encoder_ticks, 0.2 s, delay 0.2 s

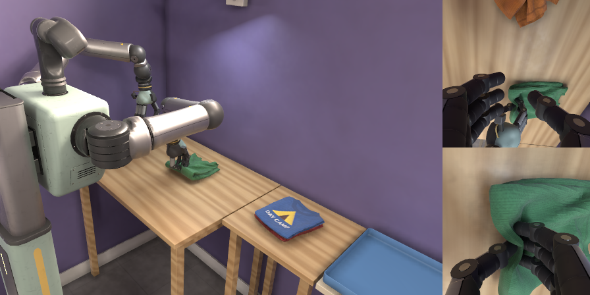R joints 93 11 -103 93 -74 -14 164, 561 9 45, 29 3 -96, 95 13 29, 1, tips 0 -7 142, 23 6 144, 0 12 146, -23 6 144. L joints 123 39 -116 99 -72 29 -30, 550 199 209, 0 -17 -99, 100 0 0, 29, tips 0 24 145, 23 -23 147, 0 -23 147, -23 -23 147. Torso joints 679. Base. Camera -371 -962 788, 71 56 -43, 64 -76 6
3107,2172,881,3112,1207,1885,3917,1,0,-7,142,23,6,144,0,12,146,-23,6,144,3444,2495,723,3177,1226,2373,1709,29,0,24,145,23,-23,147,0,-23,147,-23,-23,147,679,0,0,2048

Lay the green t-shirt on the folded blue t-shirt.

3160,2162,885,3091,1190,1958,3909,0,0,1,139,23,4,144,0,3,143,-23,3,143,3443,2495,723,3178,1226,2373,1709,29,0,24,145,23,-23,147,0,-23,147,-23,-23,147,679,0,0,2048
